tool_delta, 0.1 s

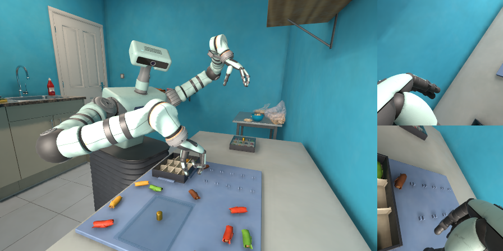R 19 266 503, 0 100 -2, 97 1 24, 13, tips 13 21 104, 13 57 105, 6 36 62. L 209 11 846, 0 100 0, -82 0 57, 81, tips 13 10 103, 18 -89 104, 3 -90 105. Camera 329, 0 24 97, 100 -2 0

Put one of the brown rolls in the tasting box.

R466498501500507485501t500500500m500500500 L500500500
